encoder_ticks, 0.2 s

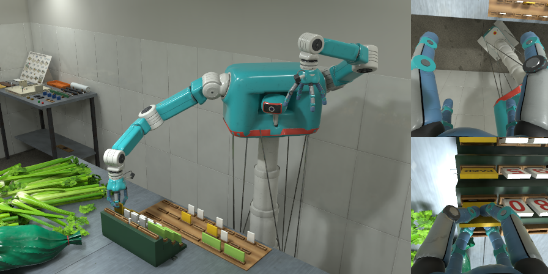R joints -19 59 12 70 68 -70 -29, 205 -711 129, 8 1 -100, 100 -5 8, 5, tips 0 -8 122, 9 0 123, 0 10 122, -10 0 122. L joints 114 27 -69 73 -67 104 -15, 419 -2 621, 0 0 -100, 0 -100 0, 126, tips 0 73 123, 73 0 123, 0 -73 123, -73 0 123. Torso joints 657. Base. Camera 1857 -574 1063, -92 13 -36, 14 99 1
1834,2716,2189,2839,2821,1255,1722,5,0,-8,122,9,0,123,0,10,122,-10,0,122,3349,2355,1268,2876,1291,3226,1872,126,0,73,123,73,0,123,0,-73,123,-73,0,123,657,0,0,2048

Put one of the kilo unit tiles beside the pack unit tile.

1845,2707,2179,2821,2814,1265,1713,0,0,18,100,-30,1,81,1,-29,82,27,1,84,3349,2355,1268,2876,1291,3226,1872,126,0,73,123,73,0,123,0,-73,123,-73,0,123,657,0,0,2048
